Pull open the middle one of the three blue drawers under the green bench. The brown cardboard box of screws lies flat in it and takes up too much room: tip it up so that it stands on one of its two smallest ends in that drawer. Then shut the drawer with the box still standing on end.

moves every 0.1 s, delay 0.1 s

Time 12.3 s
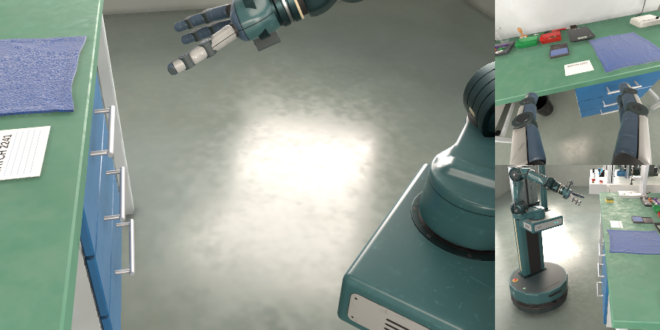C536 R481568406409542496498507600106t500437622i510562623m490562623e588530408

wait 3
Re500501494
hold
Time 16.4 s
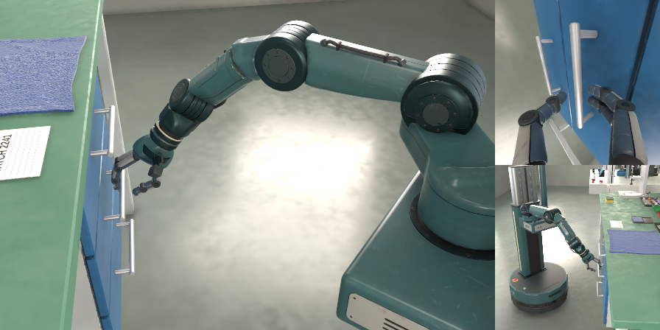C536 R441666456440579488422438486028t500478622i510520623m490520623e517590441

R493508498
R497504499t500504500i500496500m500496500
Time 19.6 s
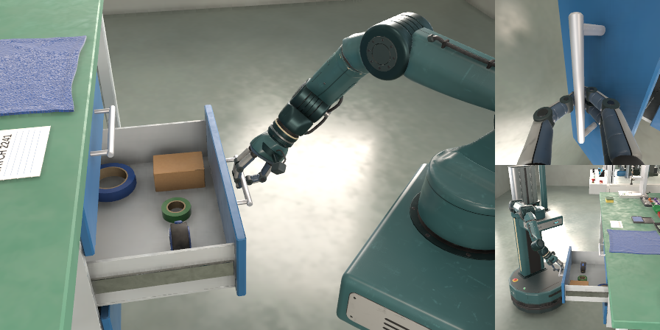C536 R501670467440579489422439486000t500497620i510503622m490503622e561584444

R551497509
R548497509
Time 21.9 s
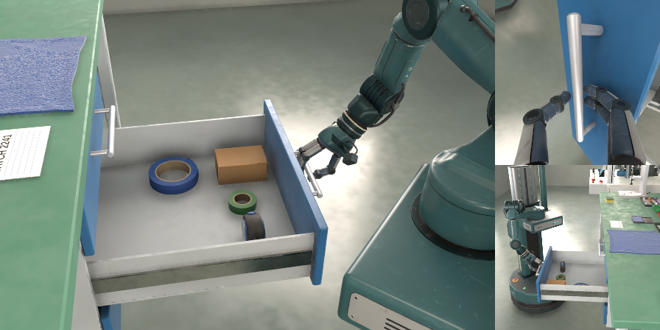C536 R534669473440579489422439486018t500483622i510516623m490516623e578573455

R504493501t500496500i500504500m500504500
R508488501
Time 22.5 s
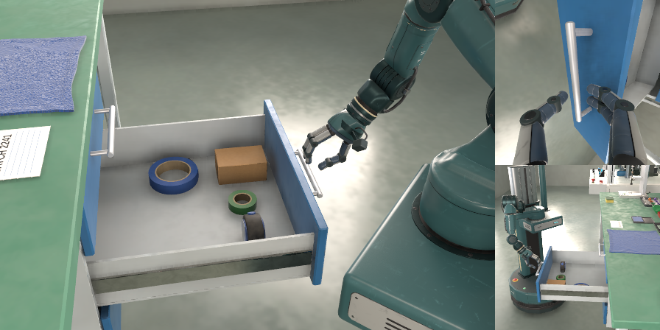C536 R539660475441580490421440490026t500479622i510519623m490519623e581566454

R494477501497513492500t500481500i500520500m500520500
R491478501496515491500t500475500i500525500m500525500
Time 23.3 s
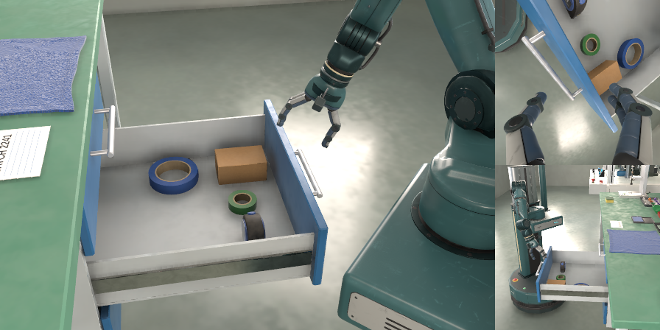C536 R529644478467594502412468536086t500449622i510550623m490550623e565545446

R478497507497516490500m500501500
R478497507497516490500
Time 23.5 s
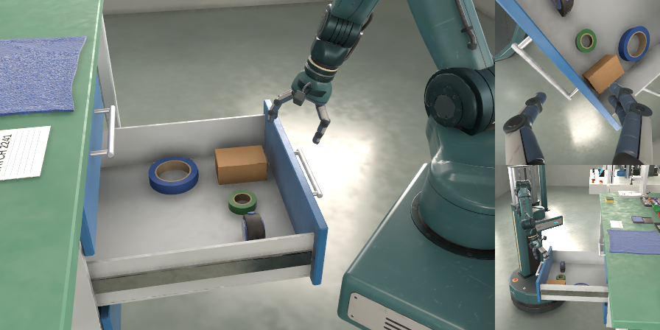C536 R525643480472596503414474544087t500449622i510550623m490550623e561544446

R477497507496516492500i500501500
R478499508497517493500
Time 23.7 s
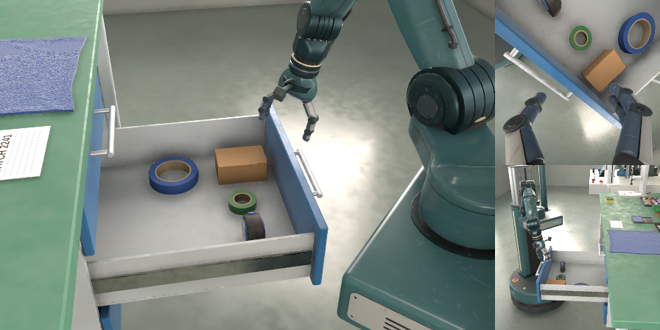C536 R519643482481598503420483557087t500449622i510550623m490551623e551545447

R480501508498517495500
R481504508498517497500
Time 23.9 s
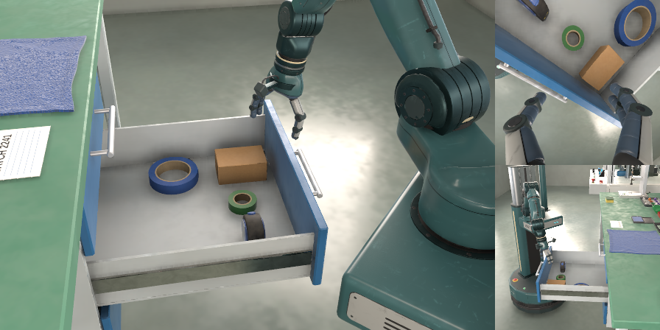C536 R514643484485599503427487568088t500449622i510551623m490551623e546547447

R483508509498517497500
R485512511498516497500
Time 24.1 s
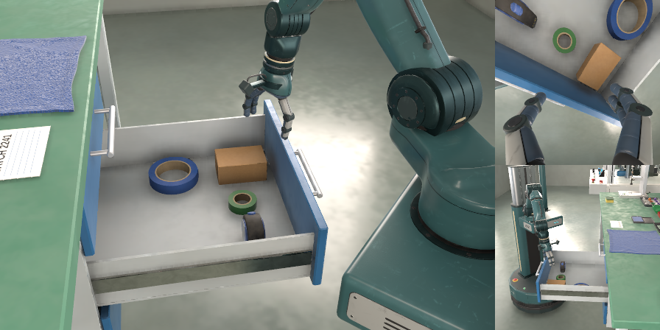C536 R511645486488599503437490577088t500449622i510551623m490551623e541550449

R487515511498516498500
R488516511498517498500
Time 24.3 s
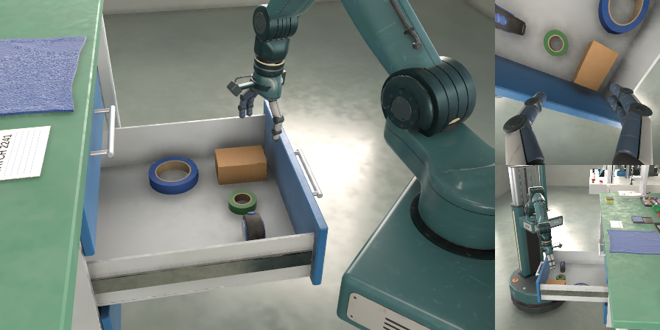C536 R508649489491600502446493584088t500449622i510551623m490551623e538554451

R488516511498517498500
R487517511498516498500
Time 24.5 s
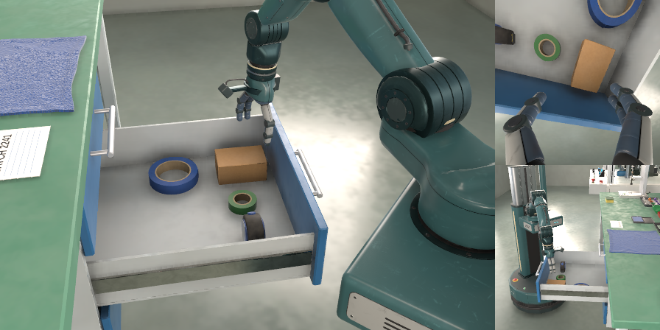C536 R505652491493600501458496591088t500449622i510551623m490551623e534559453

R487517511499516498500
R489515510499515498500
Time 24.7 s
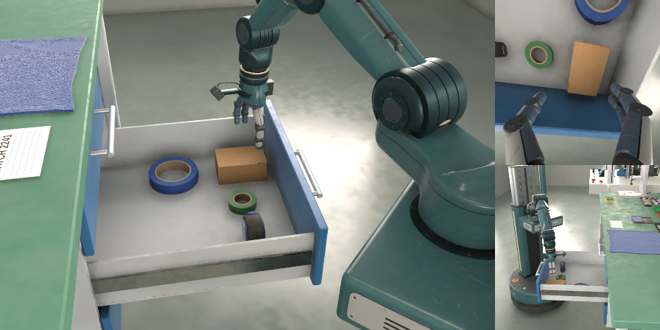C536 R502656494495600501469498595088t500449622i510551623m490551623e531565455

R491512508499512499500
R493508506499509499500
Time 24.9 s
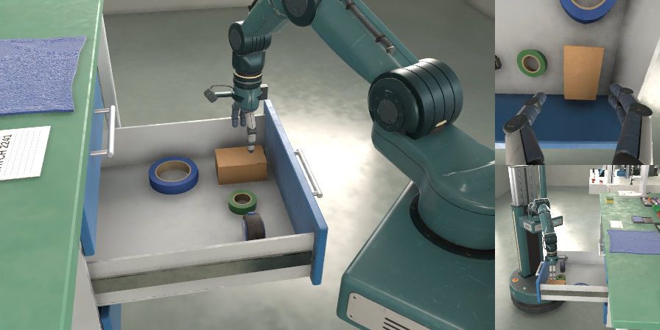C536 R500659496496600500479499598088t500449622i510551623m490551623e529569457

R496505504500506499500
hold
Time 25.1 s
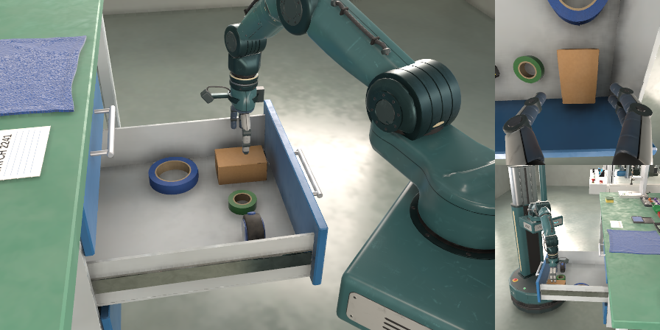C536 R498661497497600499484500599088t500449622i510551623m490551623e527572457

R500500500
R500499499500500501500
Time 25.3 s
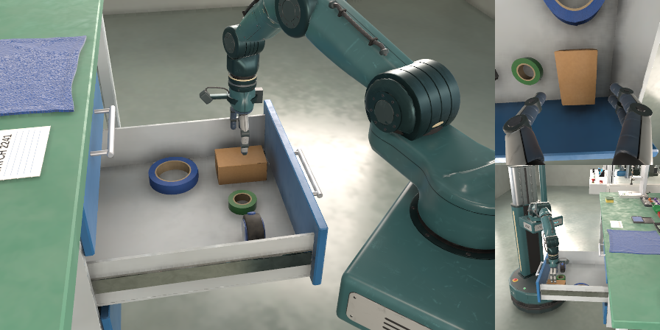C536 R498661497497600500484500599088t500449622i510551623m490551623e527572457

hold
hold
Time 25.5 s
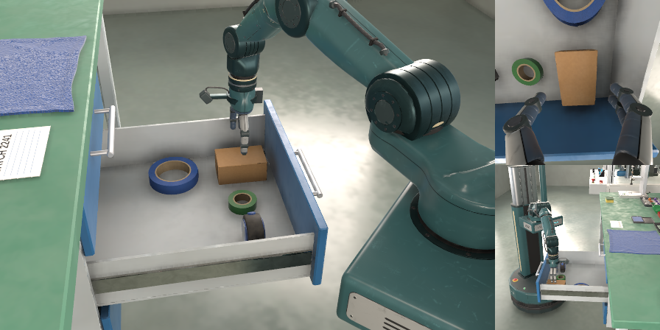C536 R498661497496600499484500599088t500449622i510551623m490551623e527572457

R501504500
R501509500
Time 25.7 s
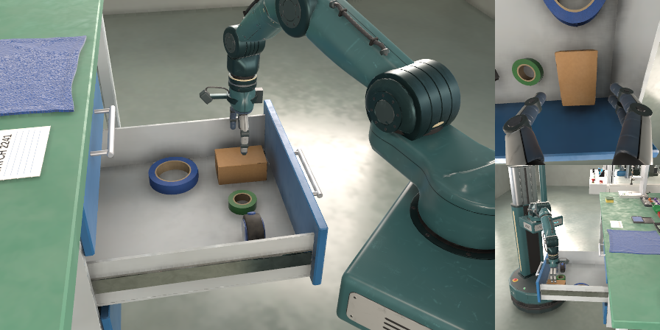C536 R498661497496600499484500599088t500449622i510551623m490551623e527572457

R500515500
R500519500
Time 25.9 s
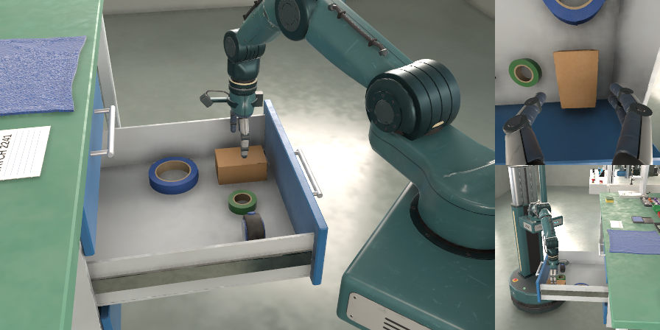C536 R498665497496600499484500599088t500449622i510551623m490551623e527575458

R500520500500501500500
R500518500
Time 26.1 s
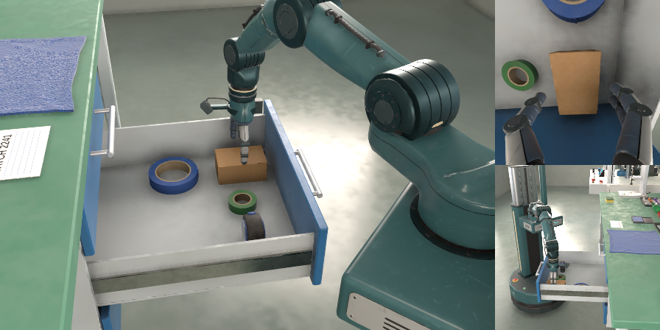C536 R498670497497600499485500599088t500449622i510551623m490551623e526579458

R500516499
R500514499
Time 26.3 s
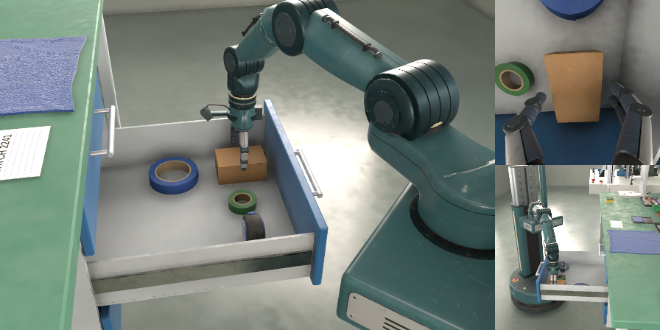C536 R498674497497600499485500599088t500449622i510551623m490551623e526582459

R500510499
R500506499
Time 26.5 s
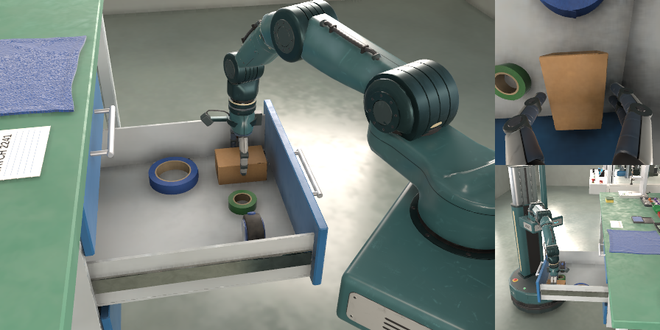C536 R498676497497600499485500599088t500449622i510551623m490551623e526584459

hold
R500500500
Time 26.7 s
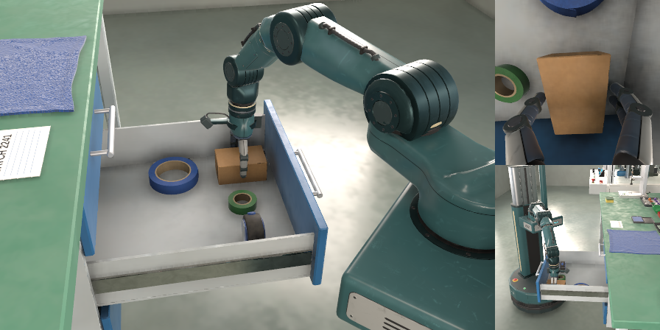C536 R498677497497600499485500599088t500449622i510551623m490551623e526585459

Rt500505501i500497500m500497500
Rt500512501i500489500m500489500
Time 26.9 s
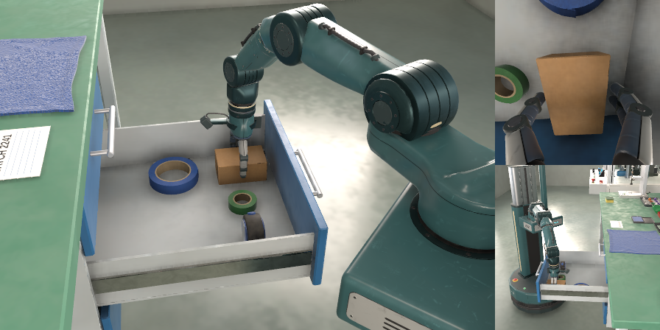C536 R498677497496600499485500599087t500449622i510550623m490550623e526586459

R501499499t500512500
Ri500489500m500489500
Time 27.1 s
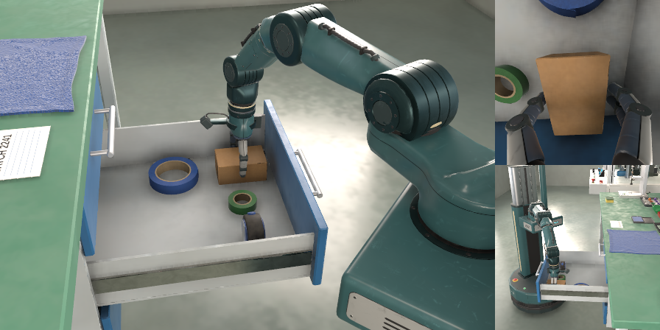C536 R498677497496600499485500599075t500455623i510545624m490545624e526586459

Rt500495500i500501500m500501500
Rt500505501i500495500m500495500
Rt500521499i500484499m500484499
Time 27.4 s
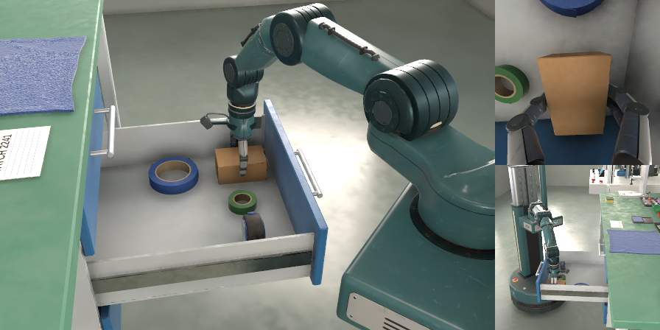C536 R498677497496600499485500599070t500457622i510541623m490541623e526585459

Rt500539491i500469494m500469494
hold
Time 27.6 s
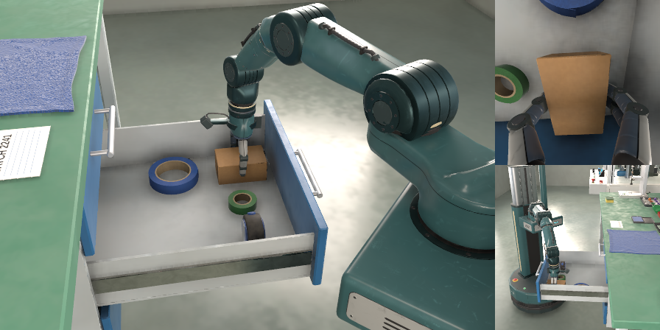C536 R498677497496600499485500599066t500459623i510539623m490539623e526585459

Rt500537490i500469494m500469494
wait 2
R501495500
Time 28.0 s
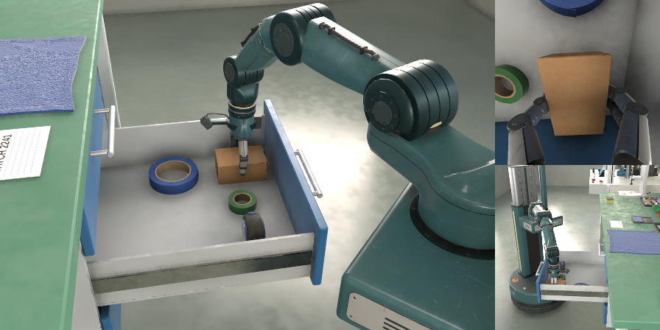C536 R498677497496600500485500599066t500459622i510539623m490539623e526585459

R501490499
R500482498
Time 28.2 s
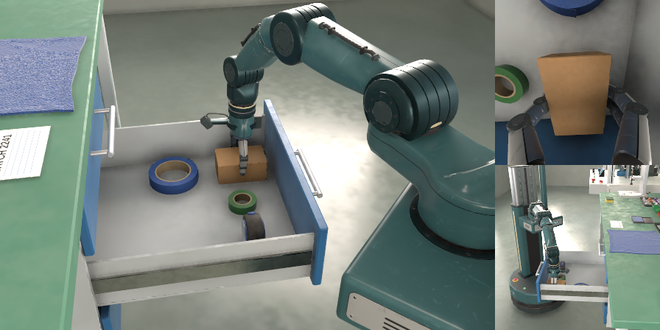C536 R498676497497600499485500599066t500459622i510539623m490539623e526584459

R498476497
R494477491
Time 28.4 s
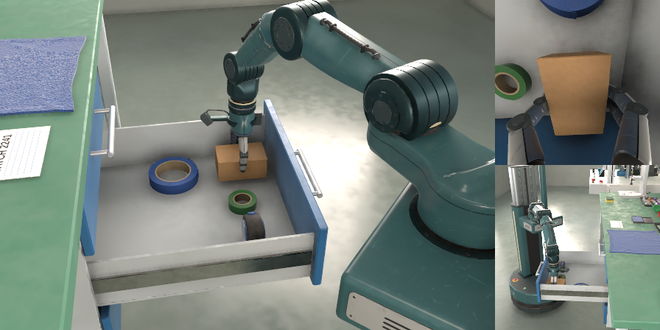C536 R498674497496600499485500599066t500459622i510539623m490539623e526582459

R489483483
R483490475
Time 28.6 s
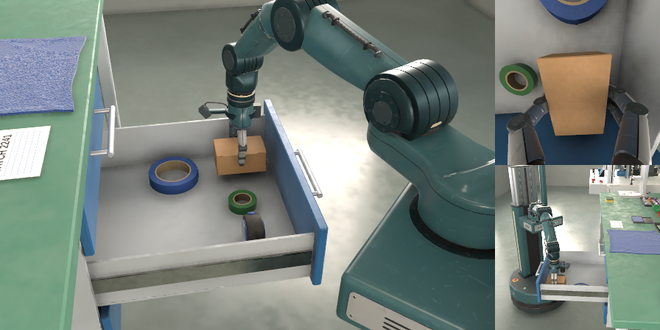C536 R497669495496600500485500599066t500459622i510539623m490539623e525577457

R480496470
R478498468
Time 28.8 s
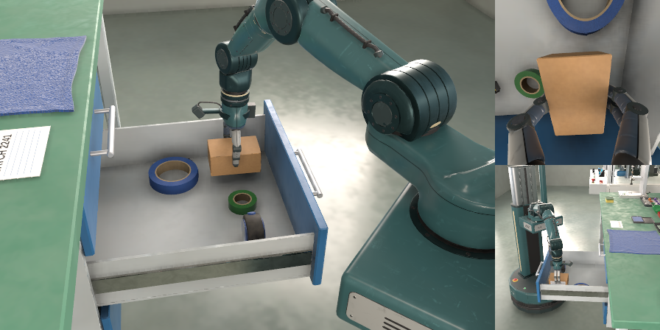C536 R492667489496600500485500599066t500459622i510539623m490539623e521573453

R478498469
R478497469
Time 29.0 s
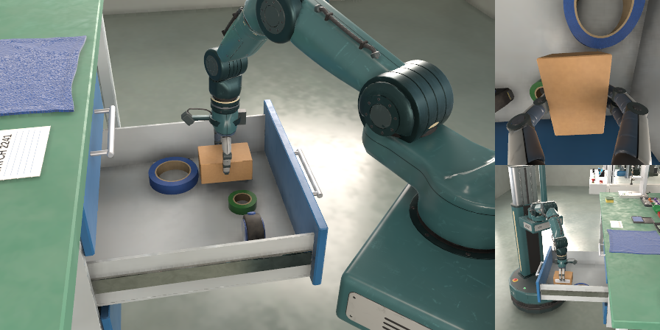C536 R487667482496600500485500599065t500459622i510539623m490539623e517571449

R478497468
R479498468
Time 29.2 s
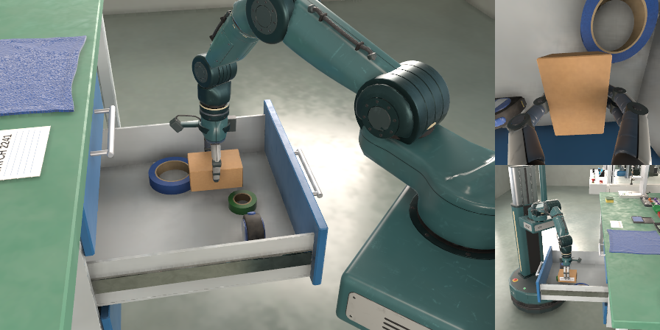C536 R482667475497600500485500599065t500459622i510539623m490539623e513570445

R479498469
R481500472
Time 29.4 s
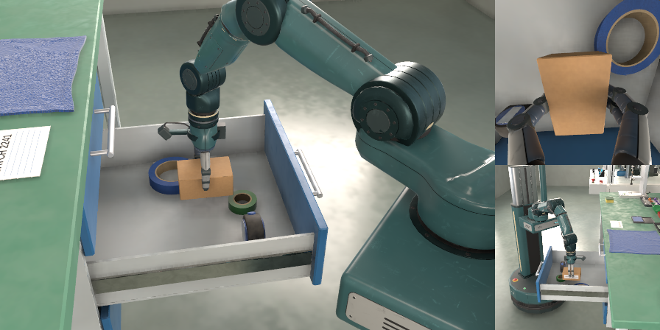C536 R478667469496600500485500599065t500459622i510539623m490539623e511569443

R485503478
R491508486
